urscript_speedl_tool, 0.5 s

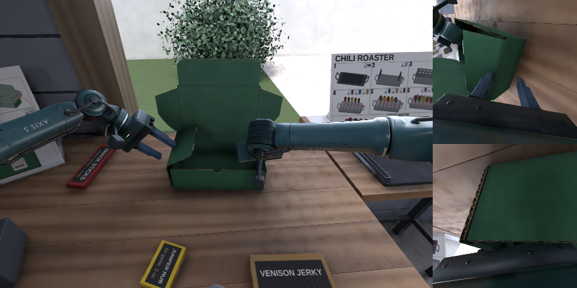R 125 422 470, 14 81 56, -98 18 -1, 25. L -147 371 455, 68 72 14, -73 68 2, 53. Base. Camera 450, 0 61 79, 100 0 0

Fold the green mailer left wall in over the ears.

speedl(in_tool([0.000, 0.000, 0.000, 0.00, 0.00, 0.00]), a=5) # right
rq_move(200) # right
speedl(in_tool([0.008, -0.052, 0.033, -0.49, -0.27, 0.12]), a=5) # left
rq_move(131) # left
set_base([0.000, 0.000, 0.000])
